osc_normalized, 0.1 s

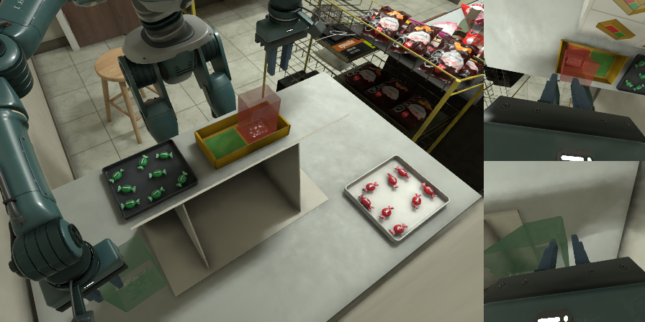R 578 -456 71, 0 0 -100, 5 -100 0, 28. L 383 92 210, 0 1 -100, -7 -100 -1, 28. Base. Camera 824 -334 652, -48 35 -81, 58 82 1

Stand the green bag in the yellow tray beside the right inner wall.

[-0.001, -0.001, -0.005, 0.000, 0.000, 0.000, 0.52, 0.000, 0.000, 0.000, 0.000, 0.000, 0.000, 0.50, 0.000, 0.000, 0.000]
